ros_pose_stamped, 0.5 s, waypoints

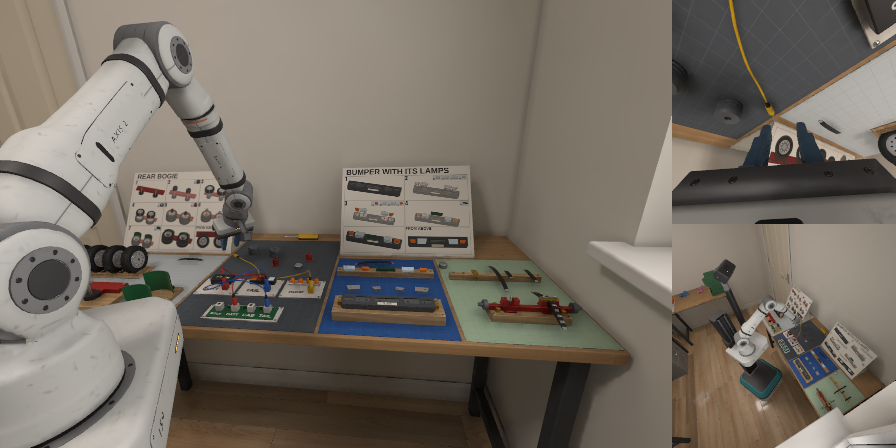R 268 597 61, -21 54 -81, -93 -36 0, 32. Base. Camera 292 -379 425, 31 89 -32, 94 -34 -4
pose: {position: {x: 0.2680, y: 0.5973, z: 0.0612}, orientation: {x: -0.785, y: 0.539, z: 0.251, w: 0.172}}
gripper: {position: 0.0318}
base: {forward: 0.0000, left: 0.0000, turn_left: 0.000}

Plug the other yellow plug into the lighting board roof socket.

pose: {position: {x: 0.2840, y: 0.6176, z: 0.0153}, orientation: {x: -0.813, y: 0.493, z: 0.268, w: 0.158}}
gripper: {position: 0.0217}
